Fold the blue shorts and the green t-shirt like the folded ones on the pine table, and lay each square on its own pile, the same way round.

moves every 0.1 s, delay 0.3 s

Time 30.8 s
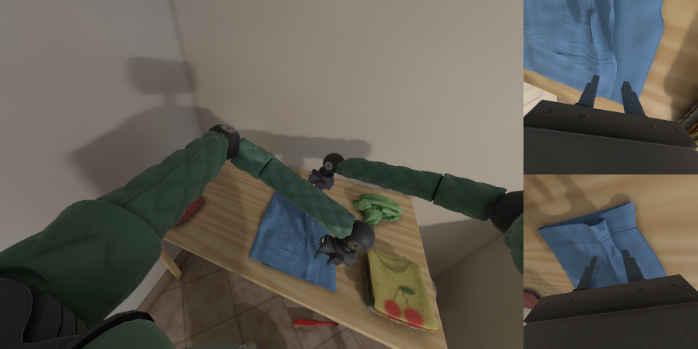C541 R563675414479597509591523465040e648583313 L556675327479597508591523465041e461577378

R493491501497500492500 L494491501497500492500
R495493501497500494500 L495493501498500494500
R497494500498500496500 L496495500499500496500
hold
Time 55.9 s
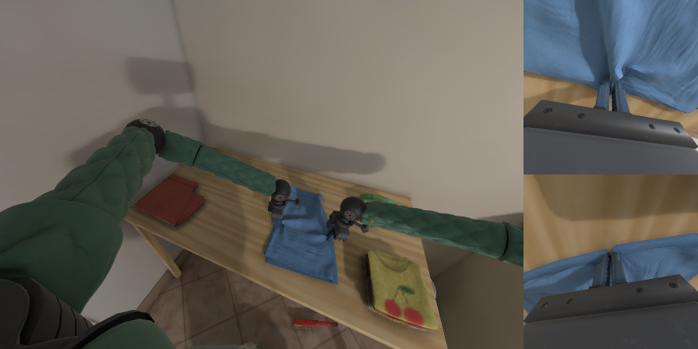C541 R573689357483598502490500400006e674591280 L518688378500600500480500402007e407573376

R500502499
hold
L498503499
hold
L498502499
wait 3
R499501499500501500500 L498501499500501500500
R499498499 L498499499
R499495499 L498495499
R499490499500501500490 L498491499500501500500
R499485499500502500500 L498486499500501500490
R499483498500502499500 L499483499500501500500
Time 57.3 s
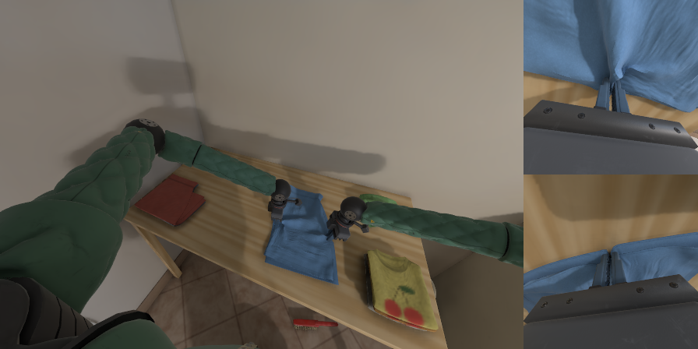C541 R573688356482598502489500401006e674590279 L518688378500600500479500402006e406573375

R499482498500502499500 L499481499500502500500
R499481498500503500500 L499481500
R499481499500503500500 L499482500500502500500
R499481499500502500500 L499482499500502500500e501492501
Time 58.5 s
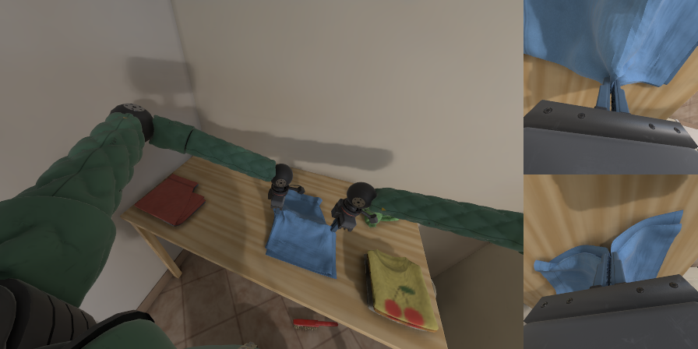C541 R573667356483598503480500402004e677582276 L518667377500600500472500404005e402561375

R499491499 L499491499
R499493499 L498494499
L498497499
L499498499
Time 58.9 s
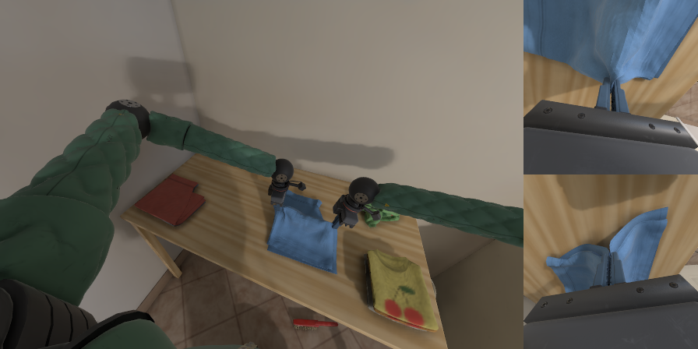C541 R573662355483598504477500403004e678580276 L518662378500600500471500404005e401558375

hold
hold
hold
R499498499
L498499499
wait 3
R499495499e498498505 L499496499501501500500
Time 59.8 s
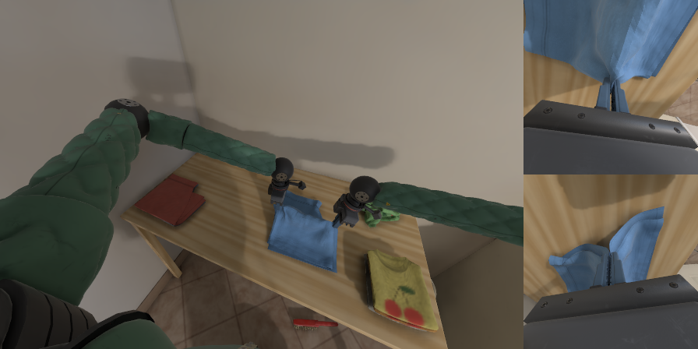C541 R573661355483598504477500403004e678580276 L518662378500600500471500404005e400558375

R499492499500501500500e499494505 L499492499501501501500
R499486499e499495504 L499486499
R499482499500502500500e499496503 L499482499500501502500
R499476499 L498476499501501502500
R499471499501502500500e498496503 L499471499501501503500e506484501
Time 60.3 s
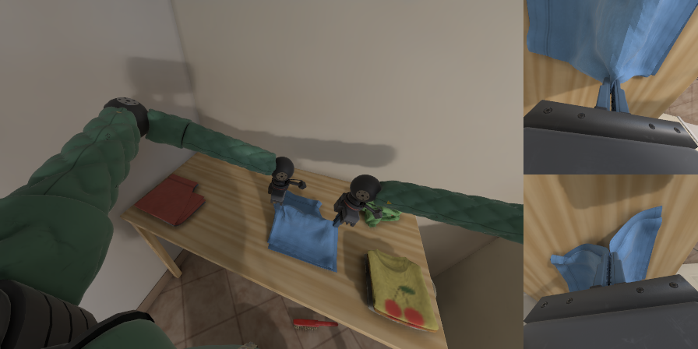C541 R573659355483598504476500403004e679578276 L518659377499600500470500405005e401556375

R500469500500503499500e501489503 L498469499501501503500e506482502
R500468500500503499500e500486504 L499467500501501503500e505482500
R500466500500503500500e500485503 L499467500501501503500e504483500
R499467499500502500500e501489502 L499468499501502503500e506484501
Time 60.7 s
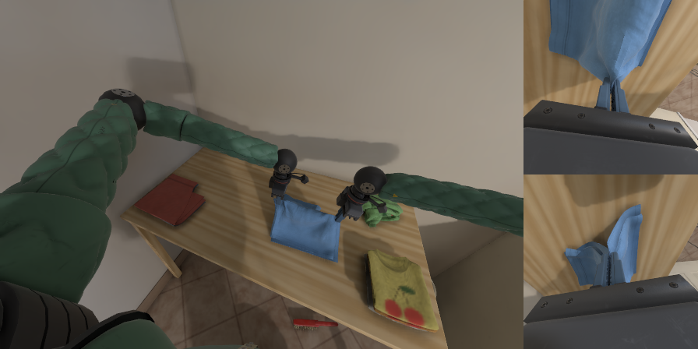C541 R573648355483599505473500404004e680574275 L518648377496600502469500405005e401549375

R500467499500503500500e500488502 L498467499501502504500e505483500
R499466499 L498466499502501504500e506483500
R499467499500502500500 L498468499502501503500e507485500
R499467500500503500500 L499467499501502503500e507484500
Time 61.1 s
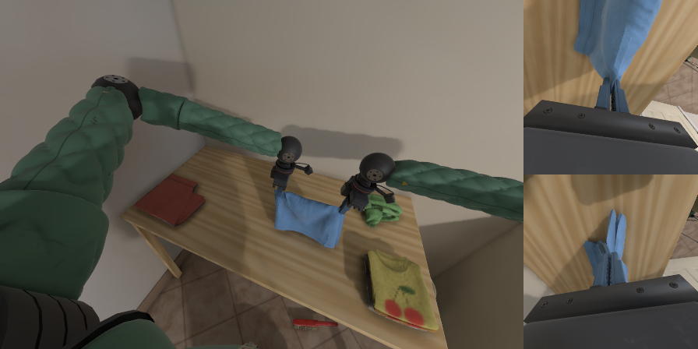C541 R573635356484598506470500405004e681568274 L517635377491600503467500406005e402541374

R499469499500503500500 L499469499501502503500e505483499
R499470499500502499500 L498471499501501503500e506485499
R500473499500502499500 L498474500501501503500
R499478500500502500500 L498478500
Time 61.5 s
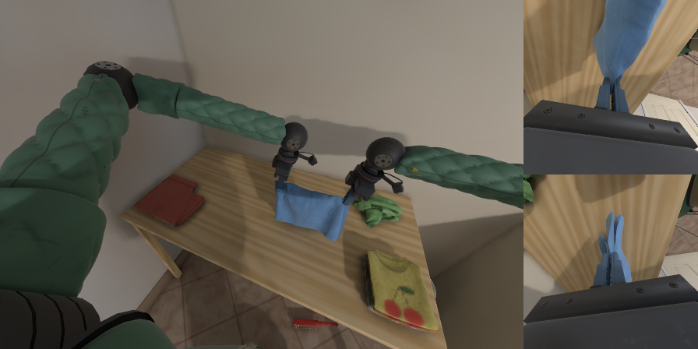C541 R574623356484598506466500406004e681562274 L517623377487599506465501406005e403533374

R499485499 L499485499
R499489500500501500500 L498489499501500501500
R499493499 L498494499
hold
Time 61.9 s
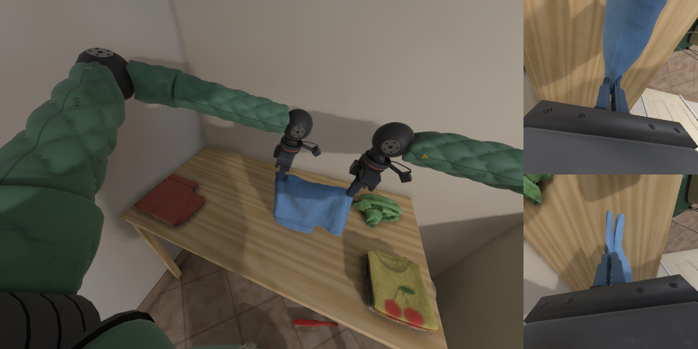C541 R574614356484598507464500407004e681559274 L517614378485599506464501407005e403528373

hold
hold
hold
hold
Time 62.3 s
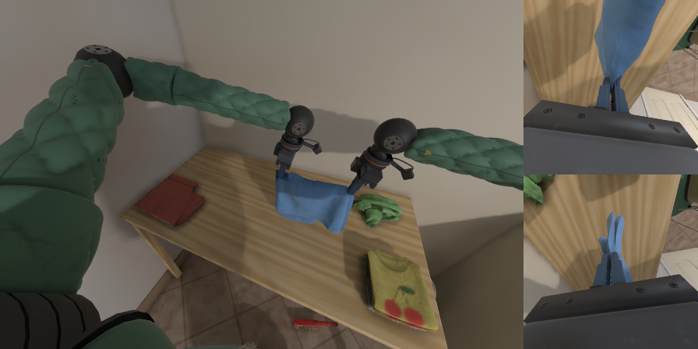C541 R574613356484598507464500407004e681558274 L517613377484599507464501407005e403527373

hold
B500500502
B498501510
B495501524
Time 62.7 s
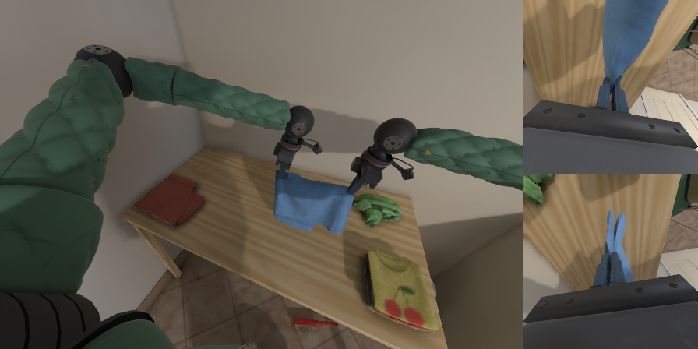C541 R574613356484598507464500407004e681558274 L517613377484599507464501407005e403527373

B492501539
B489501552
B487501563
B485501571
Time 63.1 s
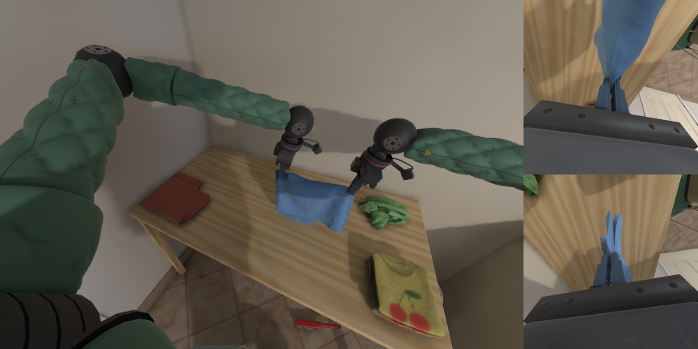C541 R573613356484598507464500407004e680558274 L517613377484598507464501407005e402527372

B485501574
B484501576
B485501573
B486501568
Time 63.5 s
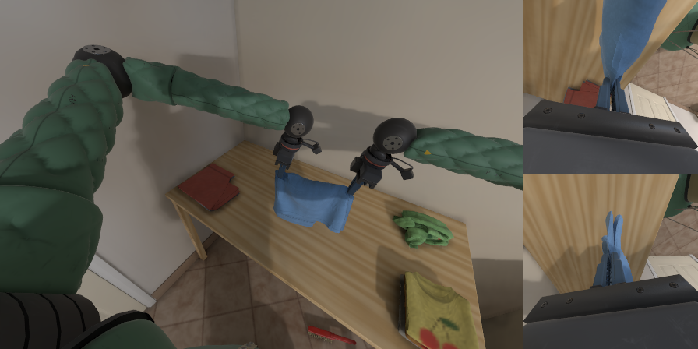C541 R574613356484599507464500407004e684558270 L517613377485599507464501407005e408527375

B488501559
B490501548
B493501535
B496501519
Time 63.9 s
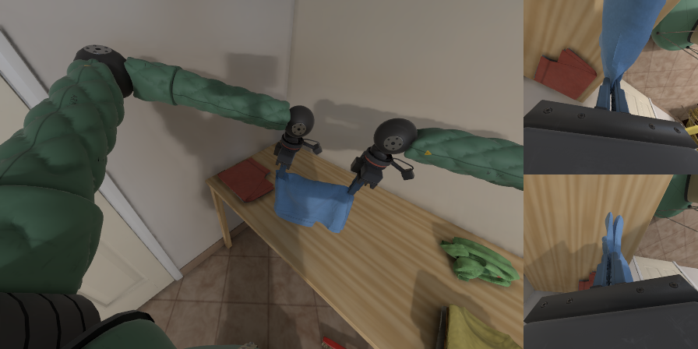C541 R574613356484599507463500407004e683558271 L518613377484599507464501407005e407527375

hold
hold
L501498499
hold
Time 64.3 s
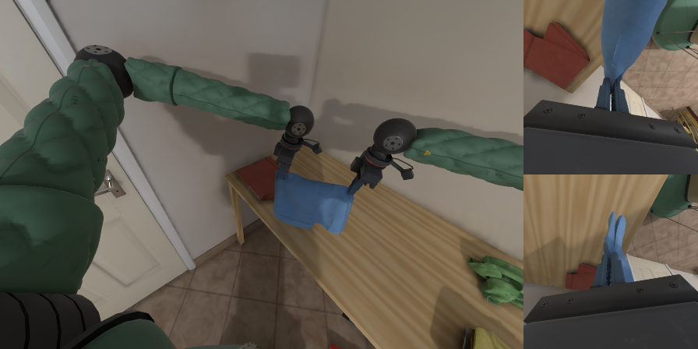C541 R574613356484599507463500407004e682558274 L518613378485599507464501407005e404527373

hold
hold
hold
hold
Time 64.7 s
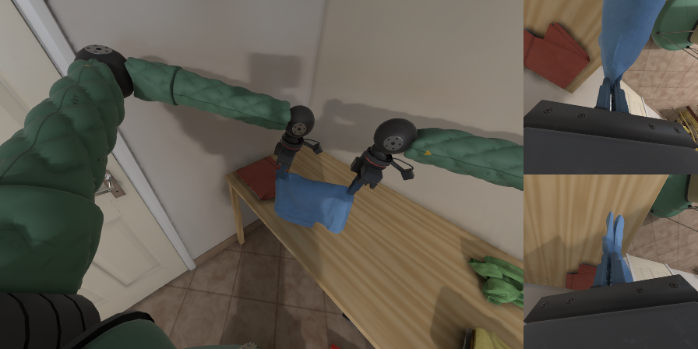C541 R574613356484598507463500407004e681558274 L517613377484598507464501407005e403527373

hold
hold
hold
R498498499
